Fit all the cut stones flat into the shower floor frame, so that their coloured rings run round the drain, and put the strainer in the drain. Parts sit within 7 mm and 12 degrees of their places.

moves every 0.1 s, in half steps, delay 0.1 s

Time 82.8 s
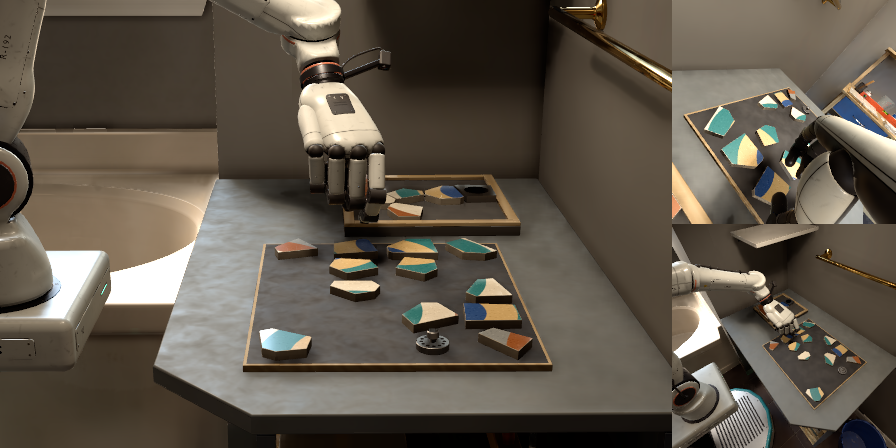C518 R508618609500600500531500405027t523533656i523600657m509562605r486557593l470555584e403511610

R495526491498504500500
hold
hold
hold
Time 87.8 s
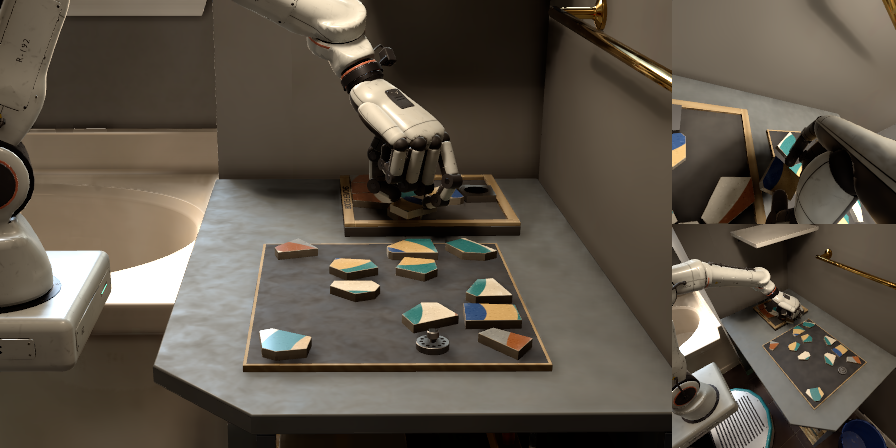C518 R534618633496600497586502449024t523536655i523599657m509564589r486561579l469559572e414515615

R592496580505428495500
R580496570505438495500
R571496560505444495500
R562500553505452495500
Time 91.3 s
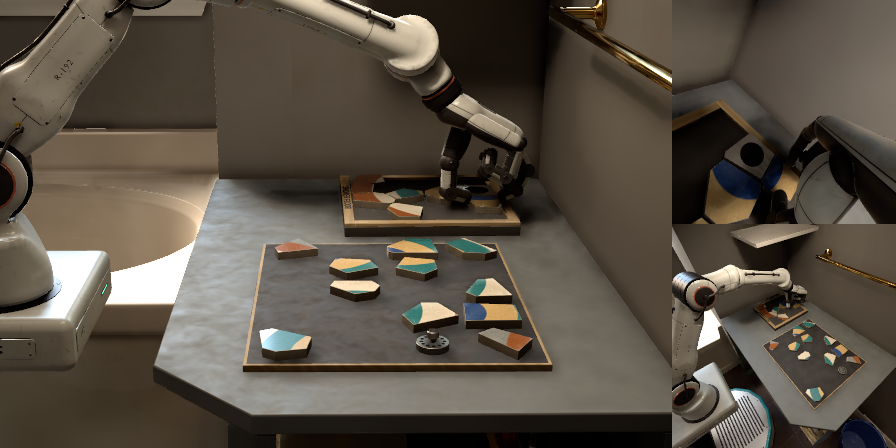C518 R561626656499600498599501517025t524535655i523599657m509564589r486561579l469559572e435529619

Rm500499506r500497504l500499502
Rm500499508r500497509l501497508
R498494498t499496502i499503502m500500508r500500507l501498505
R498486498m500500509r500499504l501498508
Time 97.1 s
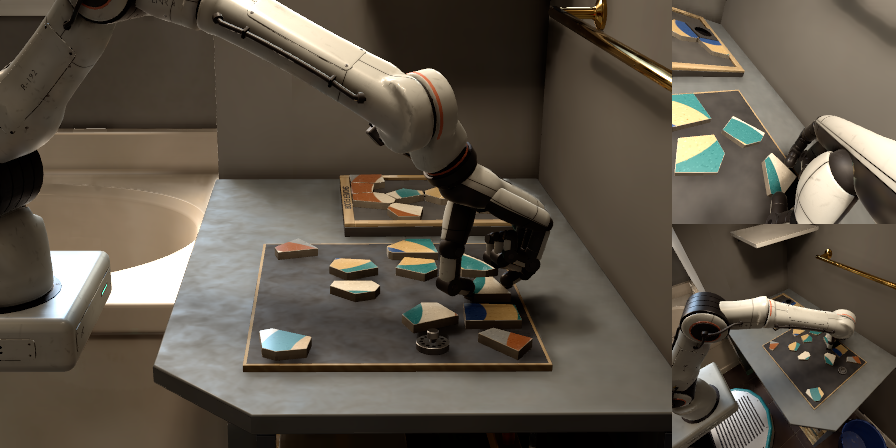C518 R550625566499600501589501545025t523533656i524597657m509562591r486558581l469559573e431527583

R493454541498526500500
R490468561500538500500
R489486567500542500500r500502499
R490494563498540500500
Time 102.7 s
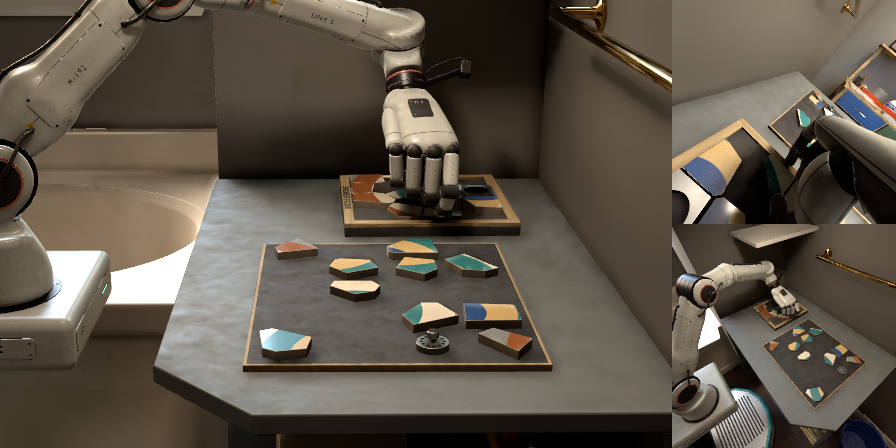C518 R539625644500600498522498403029t523531656i523602657m509562604r486557591l470556581e437534631

Rl500500503
R496490497
R497480495500502500500m500500501
R495464483500506500500l501499501
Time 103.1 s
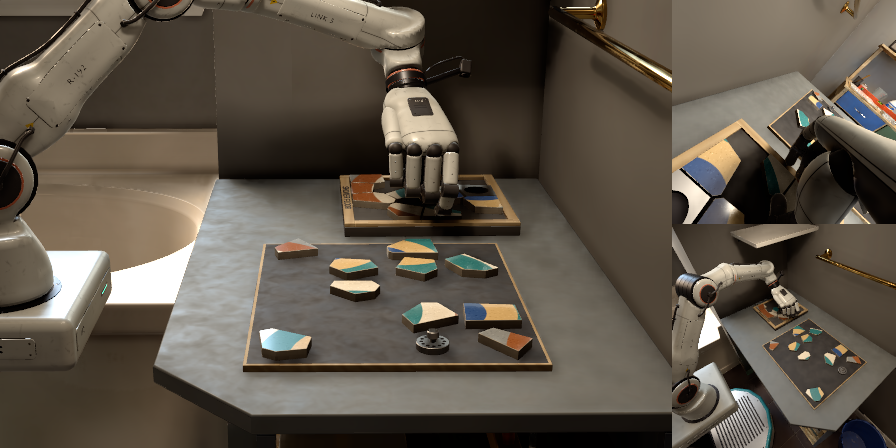C518 R539623644500600498522498402029t523531656i523602657m509562605r486557593l469556584e436534631

R492456464502512502500
R486468435501520504500
R480486410501530508500
R477498391500536512500
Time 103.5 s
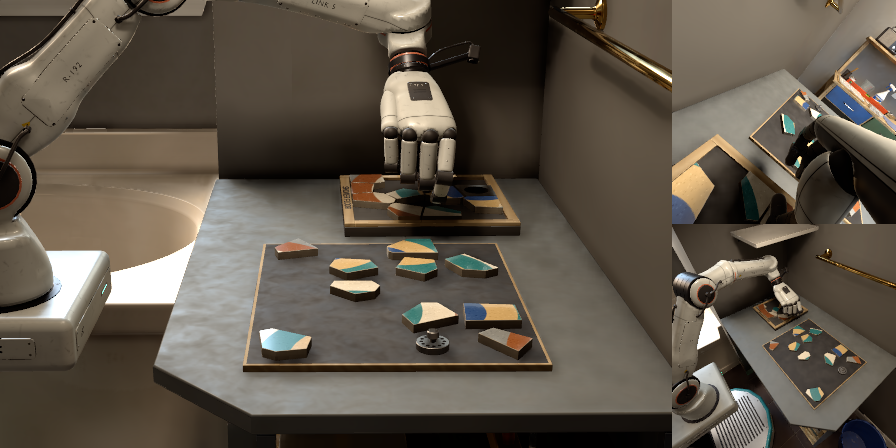C518 R536617631497600499507499400029t523531656i523602657m509562606r486557593l470555585e436532626

R477500383499540516500
R474500376501542516500
R474502376501542516500
R475506391502536512500
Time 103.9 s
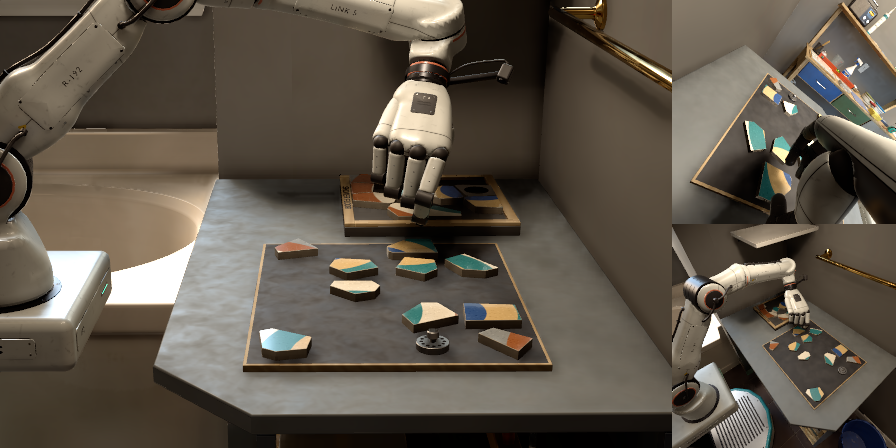C518 R530617606487599503477500403029t523531656i523602657m509562606r486557593l470555585e441534616

R480516410500530510500
R484520437499522506500
R490524462500512502500
R493516483500506500500
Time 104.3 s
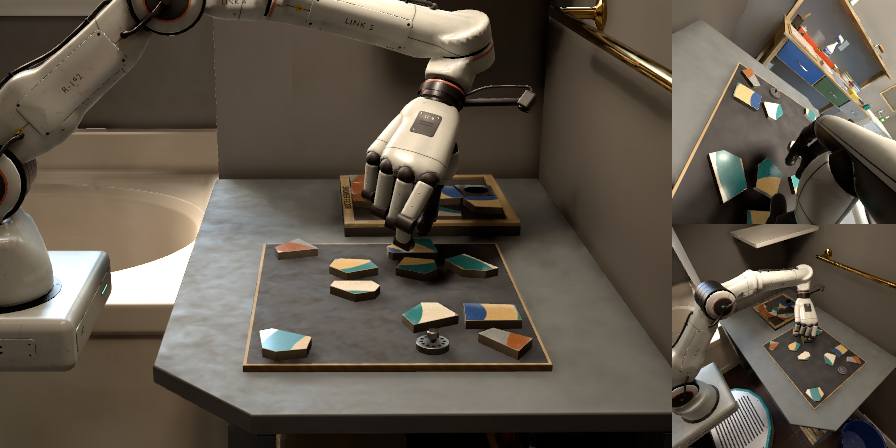C518 R527621592484598507461500408029t523531656i523602657m509562606r486557593l470555585e445536610

hold
hold
hold
R500510500498498502500
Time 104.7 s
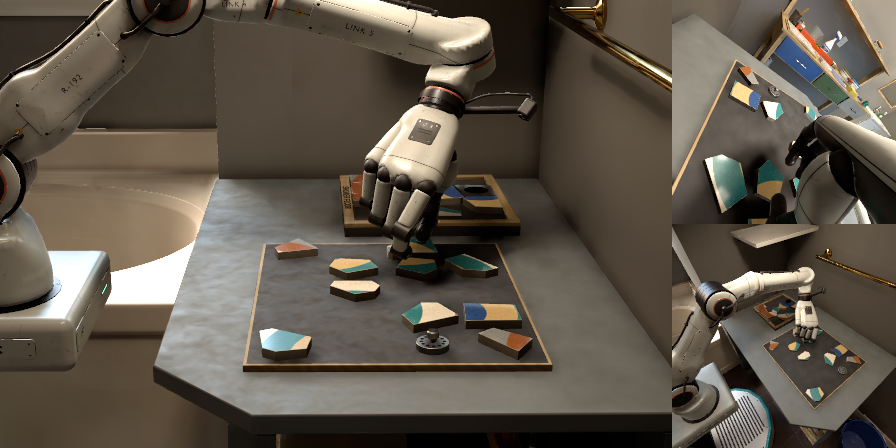C518 R527622591484598507460500408029t523531656i523602657m509562606r486557593l470555585e445536609

R500520500498496502500
R500524500
R498520500
R496516499
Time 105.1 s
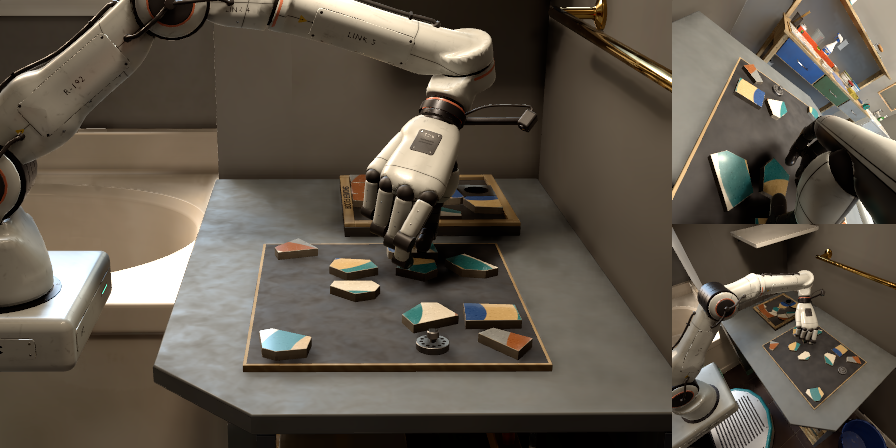C518 R527626591483598506462499408029t523531656i523602657m509562606r486557593l470555585e446538610

R498508500
hold
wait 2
Rt501505499i501495499
hold
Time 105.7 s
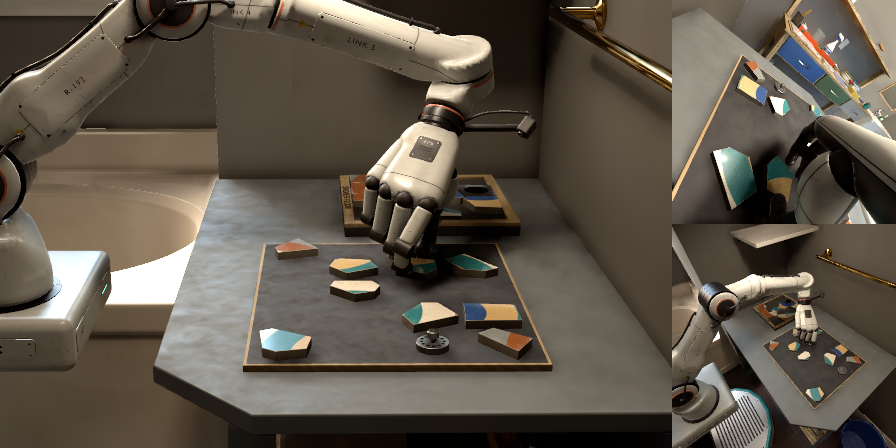C518 R527628591483598506462499408029t523531656i523601657m509562606r486557593l470555585e446538610

hold
Ri500499499
Rt500505499i500496499m500500498r500500499l500500498
Rm500500496r499501497l500501497
Rt500506498i501495499m500500496r500500496l500501497
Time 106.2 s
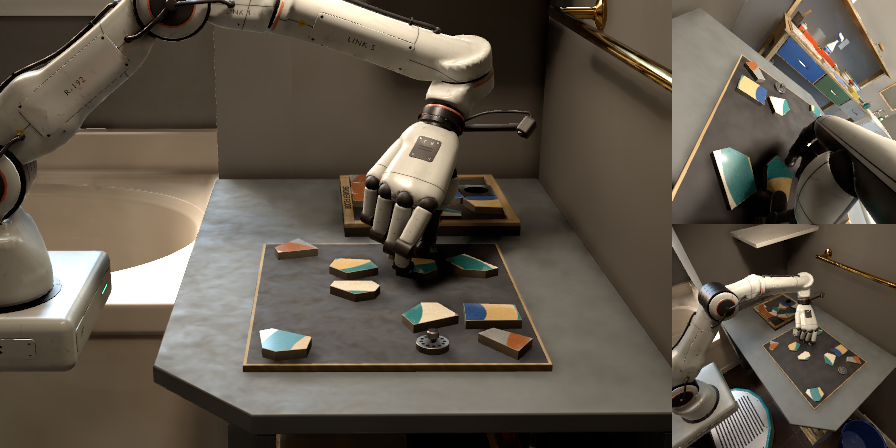C518 R527628591483598506462499408024t524534655i524598656m509562605r486557593l470555584e446538610

Ri501494498m500500496r500500496l500501497
Rt500507498m500500496r500501496l500501497
Rt500508498i501493498m500500496l500501497
hold
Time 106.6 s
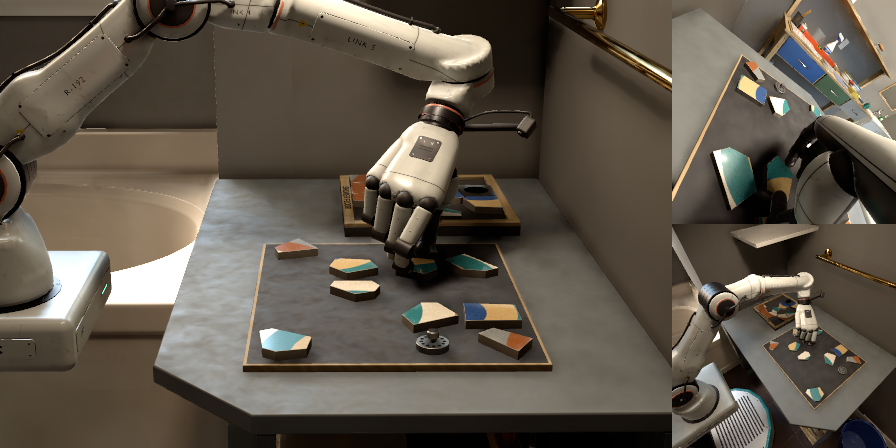C518 R527628591483598506462499408024t524535655i524598657m509562599r486558588l469557580e446538610

Rt500509497i501492497m500501497r500501498l501500498
hold
Rt501510497i502491497m500501498r500501497l501500498
hold
Rt501511496i502489496m500500498r499501498l500501498
R498500498
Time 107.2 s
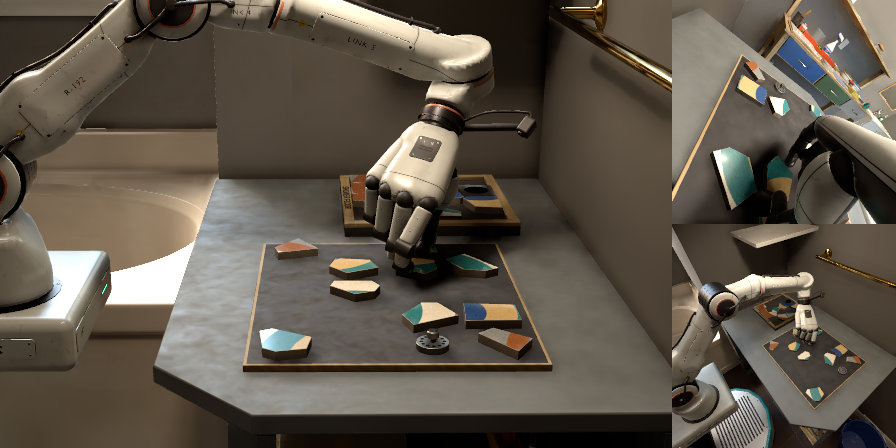C518 R527628591483598506462499408024t524535655i524598657m509563594r486559583l469558576e446538610

Rt501513496i502488496m500500497r499501498
hold
R498498500t501514495i502487495r500501498l500500498
R498486500
R498472500500498500500t501515495i502486495m500501498r500501498l500501498
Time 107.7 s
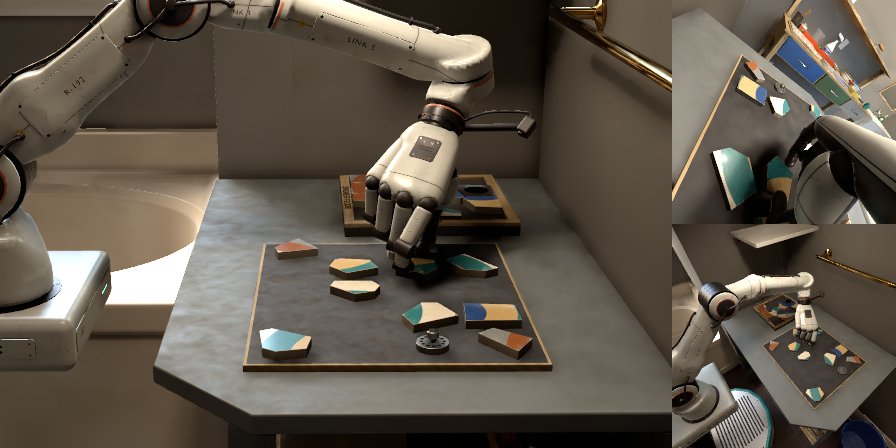C518 R527627591483598506462499408024t524535655i524598657m509563592r486560581l469558574e446538610

R499456506500490498500
R501452518500478498500
R502462535500458500500
R504478547498440500500
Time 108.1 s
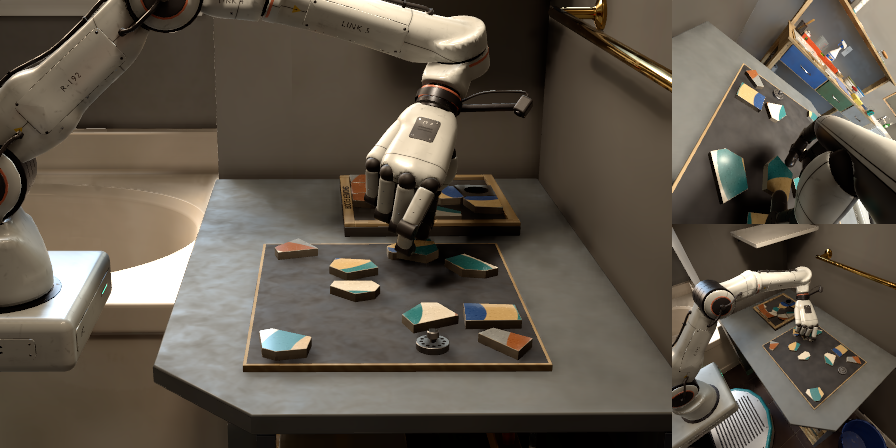C518 R528619594483598504473499404025t524535655i524598657m509564590r486561580l468559573e441532612

R505490556498428500500
R504494563500420500500
R504496563500420498500
R504496565501418496500
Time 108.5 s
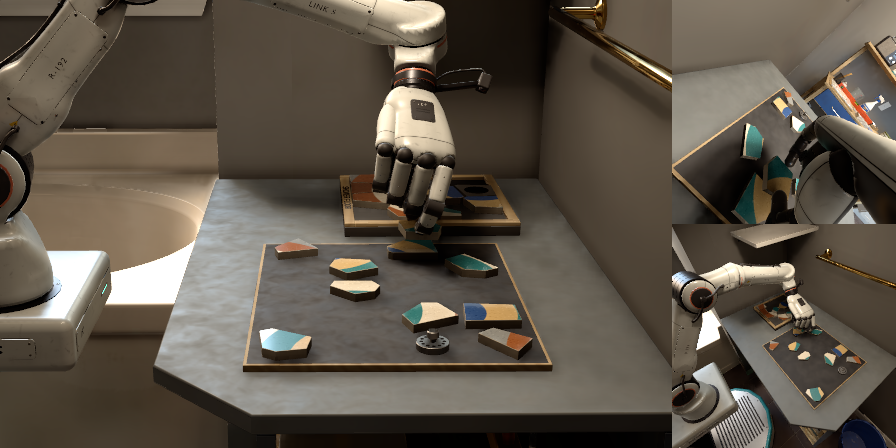C518 R529617606482598494528499404025t524535655i524598657m509564590r486561580l468559573e428523616

R504496563501418496500
R504498563502418498500
R504498563502420498500
R502496563502418498500
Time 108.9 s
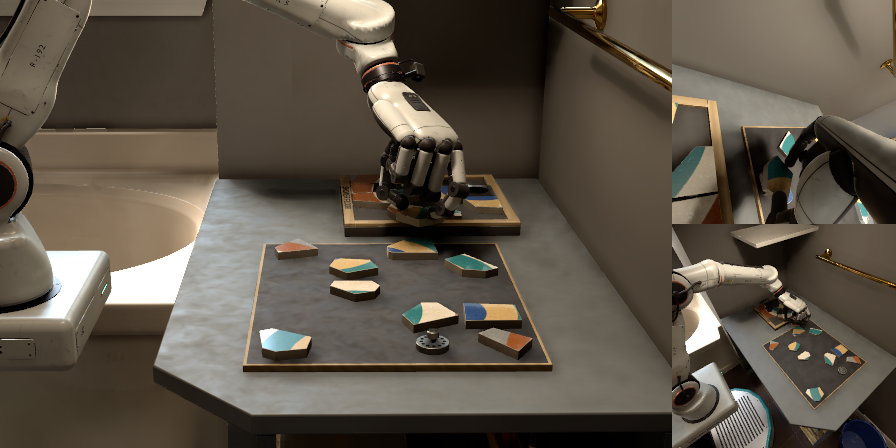C518 R531617619488598484579499438025t524535655i524598657m509564590r486561580l468559573e416516615

R502496561505418497500
R501496559505420497500
R502496551504430499500
R501496545504440499500
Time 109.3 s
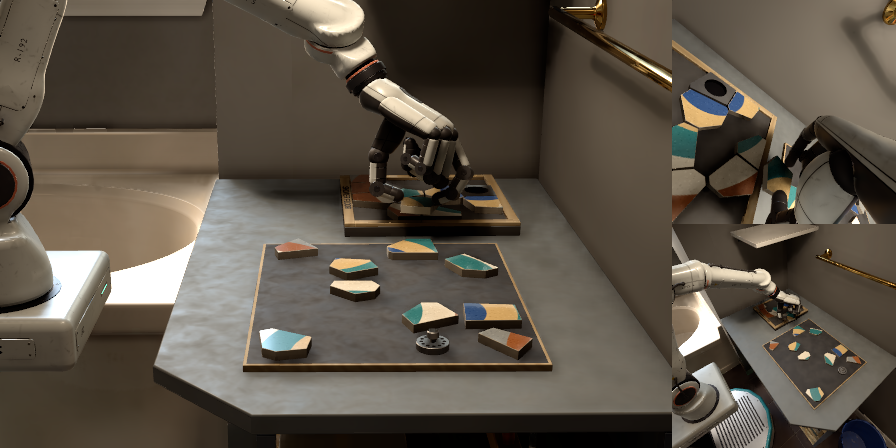C518 R532618633498598480600500494025t524535655i524598657m509564590r486561580l468559573e408513612

R502498537504446499500
R503498533504452499500
R503496529504456499500
R502496527504458499500
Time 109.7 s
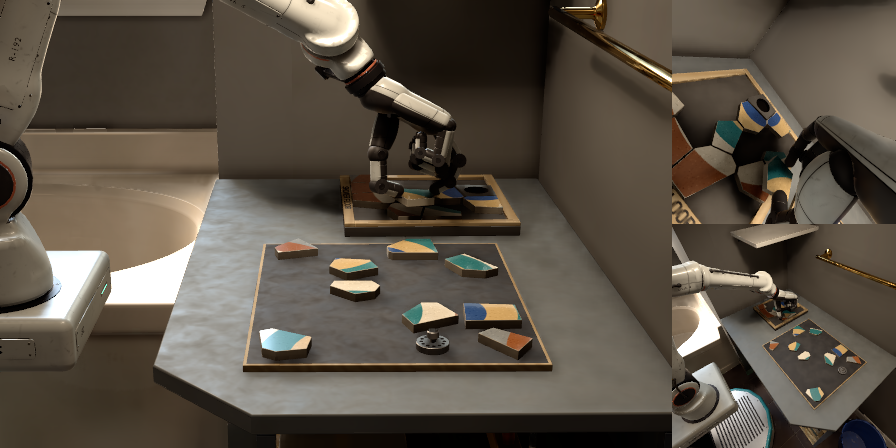C518 R533618641506598481594501533025t524535655i524598657m509564590r486561580l468559573e408513611

R502496527504460501500
R501496529504460501500
R501498529504460501500
R503498529504456501500
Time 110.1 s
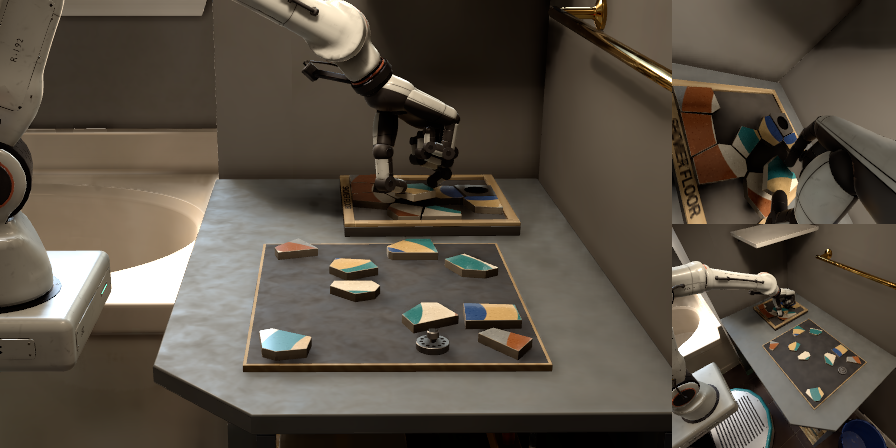C518 R534618648511598484580501560025t524535655i524598657m509564590r486561580l468559573e411514610

R503498533504452501500
R504498535504448501500
R503498541504440501500
R504498547504430503500
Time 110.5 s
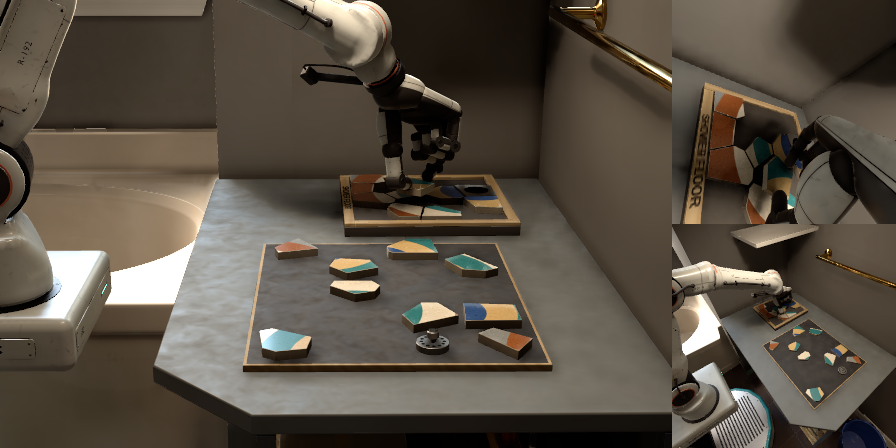C518 R535618656515598489552501586025t524535655i524598657m509564590r486561580l468559573e418517611

R505498554502424502500
R507498556504420503500
R507498556504422503500
R508498552502426502500
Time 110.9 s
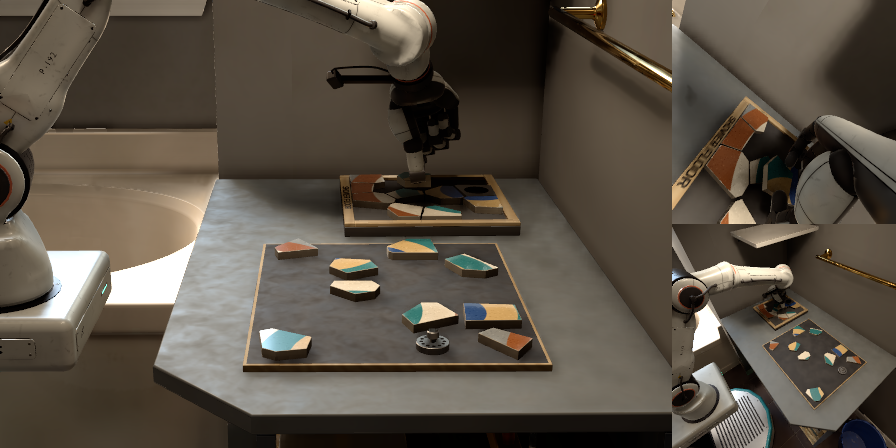C518 R536617668518598500497501600025t524535655i523598657m509564590r486561580l468559573e435528615

R506500548502430502500
R505506541501440504500
R504510535501450504500
R502516525499464504500
